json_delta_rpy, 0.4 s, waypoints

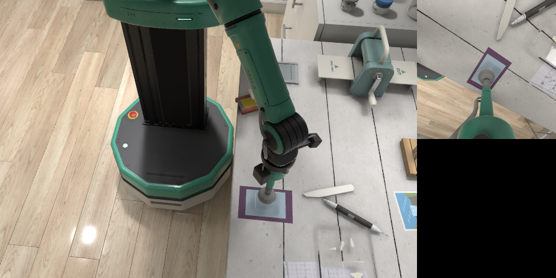R 503 353 37, 2 2 -100, 79 61 3, 40. Camera 877 242 867, -53 -5 -85, -10 99 1

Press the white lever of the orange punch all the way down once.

{"arm": {"position": {"x": -129.2, "y": -19.8, "z": 64.2}, "rotation": {"roll": 19.0, "pitch": -16.7, "yaw": -2.9}}}
